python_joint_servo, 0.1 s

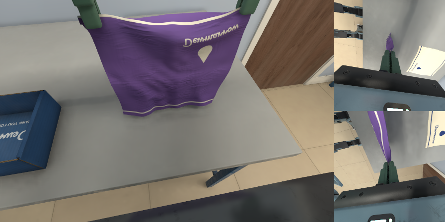R joints 151 37 -76 99 -63 113 -19, 461 -173 267, 0 1 -100, 100 0 0, 2. L joints 151 17 -77 89 116 -109 -11, 460 48 267, -1 -1 -100, 100 -1 0, 3. Torso joints 256. Base. Head -10 56. Camera 229 -12 364, 55 -10 -83, -17 -98 0
right.servo_j([2.640, 0.638, -1.333, 1.731, -1.107, 1.973, -0.338])
right.gripper.move(0.002)
left.servo_j([2.643, 0.304, -1.336, 1.559, 2.021, -1.911, -0.193])
left.gripper.move(0.003)
torso.move(0.256)
base.move(0.000, 0.000, 0.000)
head.move(-0.175, 0.979)

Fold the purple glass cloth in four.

right.servo_j([2.640, 0.638, -1.333, 1.731, -1.107, 1.974, -0.338])
right.gripper.move(0.000)
left.servo_j([2.600, 0.293, -1.277, 1.558, 1.985, -1.953, -0.173])
left.gripper.move(0.000)
